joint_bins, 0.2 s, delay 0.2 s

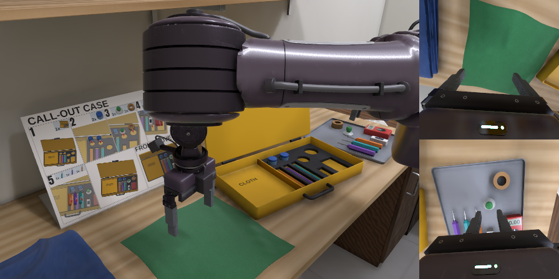R joints 95 95 -116 75 -59 7 78, 350 -653 869, 16 -1 -99, -10 -99 0, 35. L joints 99 51 -116 105 -71 1 143, 452 243 906, 0 0 -100, 0 -100 0, 110. Torso joints 761. Base. Camera 80 683 1365, 53 -72 -44, -80 -59 0

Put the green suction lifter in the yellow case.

128 128 128 128 129 128 128 81 128 128 128 128 128 128 128 255 128 128 128 128
